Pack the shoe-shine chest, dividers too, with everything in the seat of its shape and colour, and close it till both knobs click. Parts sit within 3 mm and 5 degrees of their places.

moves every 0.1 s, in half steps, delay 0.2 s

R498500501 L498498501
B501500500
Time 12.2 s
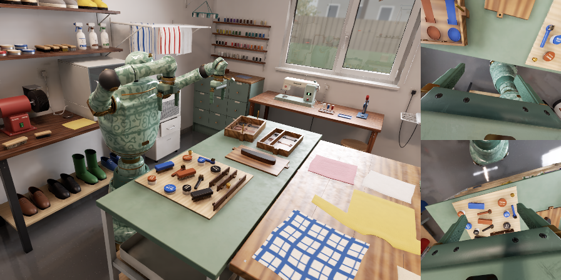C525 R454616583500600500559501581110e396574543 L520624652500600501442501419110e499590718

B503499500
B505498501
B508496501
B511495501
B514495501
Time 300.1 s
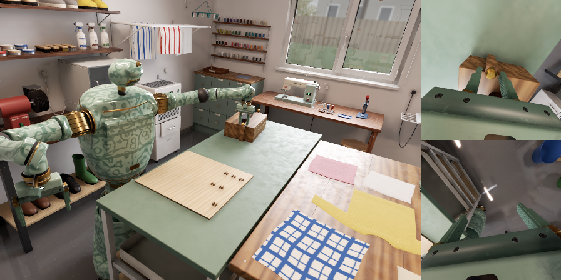C525 R383652413500600500422500437110e326613454 L567661662499600501410499544056e496619668

L500450500e509482489
L498466501e507486493
L498482501e505492497
Le502498499
hold
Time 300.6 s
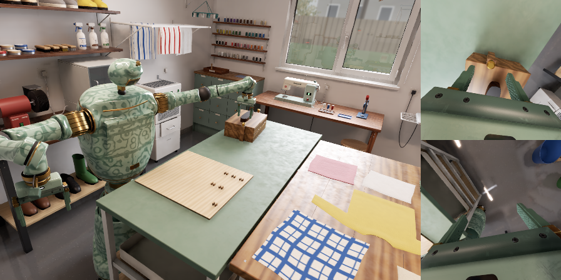C525 R383652413500600500422500437110e326613454 L567650662499600500410499544070e498616666

hold
hold
hold
L499500498
hold
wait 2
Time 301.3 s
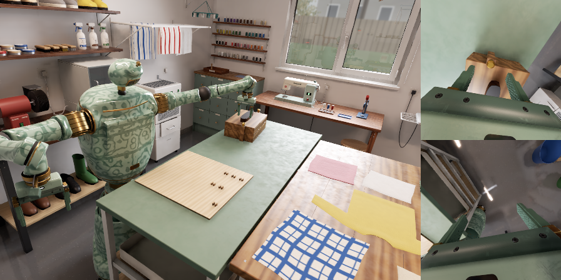C525 R383652413500600500422500437110e326613454 L567649662499600501410499544070e498616665

hold
hold
hold
hold
hold
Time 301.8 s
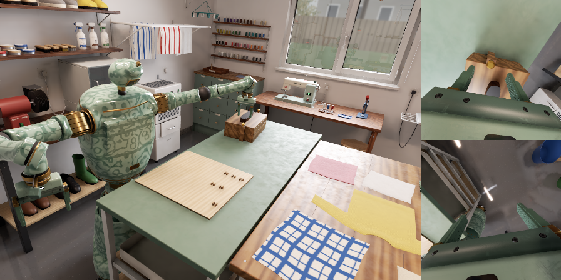C525 R383652413500600500422500437110e326613454 L567649662499600501410499544070e498616665

hold
hold
hold
hold
hold
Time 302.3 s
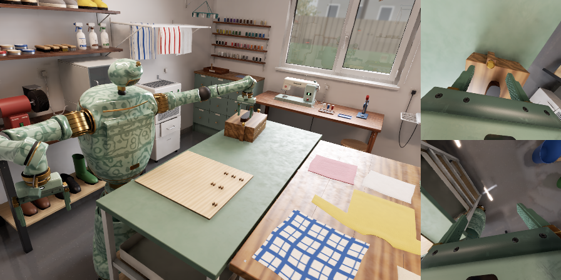C525 R383652413500600500422500437110e326613454 L567649662499600501410499544070e498616665

done
